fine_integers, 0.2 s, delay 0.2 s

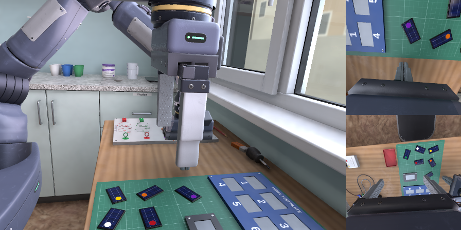R 422 -196 187, 0 0 -100, 0 100 0, 110. L 515 42 14, 0 1 -100, -100 4 0, 1. Camera 358 -450 282, 23 94 -27, 97 -22 6
42164,-19558,18676,-15,-31405,-25,11000,51494,4237,1414,-21764,22576,26,116

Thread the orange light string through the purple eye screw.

42025,-21132,18726,-8,-31408,17,11000,51403,1086,738,-21771,22588,-16,25
